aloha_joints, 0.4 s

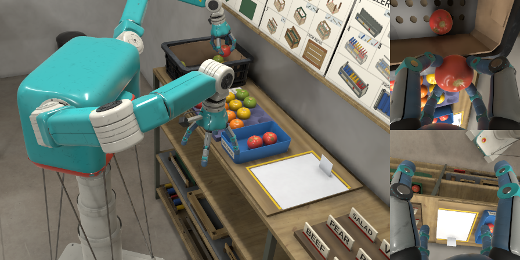R joints 111 57 -84 96 -64 92 151, 449 -177 285, 0 0 -100, 0 100 0, 126, tips 0 -73 123, 72 0 123, 0 72 123, -72 0 123. L joints 48 122 -60 100 -67 62 75, 347 634 201, 27 7 -96, 14 98 11, 47, tips 0 30 123, 31 0 123, 0 -31 123, -30 0 123. Torso joints 454. Base. Camera 605 -1138 1011, -17 80 -57, 97 23 4
[0.835, 2.131, -1.047, 1.749, -1.169, 1.078, 1.317, 0.37, 0.000, 0.030, 0.123, 0.031, 0.000, 0.123, 0.000, -0.031, 0.123, -0.030, 0.000, 0.123, 1.937, 0.995, -1.462, 1.668, -1.111, 1.606, 2.635, 1.00, 0.000, -0.073, 0.123, 0.072, 0.000, 0.123, 0.000, 0.072, 0.123, -0.072, 0.000, 0.123, 0.454, 0.000, 0.000, 0.000]

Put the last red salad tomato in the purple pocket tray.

[0.820, 2.094, -0.884, 2.025, -1.316, 1.124, 1.699, 0.25, 0.000, 0.021, 0.120, 0.018, 0.000, 0.119, 0.000, -0.017, 0.118, -0.018, 0.000, 0.118, 1.937, 0.996, -1.462, 1.668, -1.111, 1.606, 2.635, 1.00, 0.000, -0.073, 0.123, 0.072, 0.000, 0.123, 0.000, 0.072, 0.123, -0.072, 0.000, 0.123, 0.454, 0.000, 0.000, 0.000]
